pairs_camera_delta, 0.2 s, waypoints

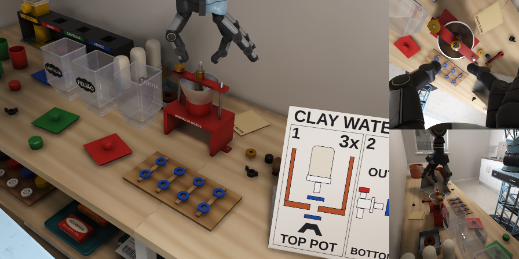R 13 -180 1012, -2 81 59, 100 2 2, 53, tips 0 -39 176, 30 124 157, 0 37 178, -30 124 157. Camera 728, 2 -80 -59

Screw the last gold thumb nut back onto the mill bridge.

position x=+43 y=+40 z=-8 rotation rx=+0.2 ry=-14.8 rz=-10.3 grip=+1 thumb thumb_x=+0 thumb_y=-1 thumb_z=+0 index index_x=+0 index_y=+0 index_z=+0 middle middle_x=+0 middle_y=+0 middle_z=+0 ring ring_x=+0 ring_y=+1 ring_z=-1
